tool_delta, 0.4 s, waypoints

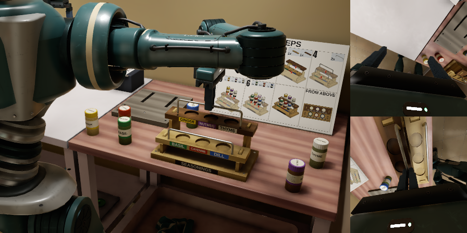R 103 460 993, 1 100 2, -40 2 -92, 4. L -397 327 1284, 0 100 0, 99 0 -16, 110. Base. Camera 1446, 1 45 89, 100 -2 0

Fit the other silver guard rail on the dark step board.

R500500510500500500496 L500500500 B500500500
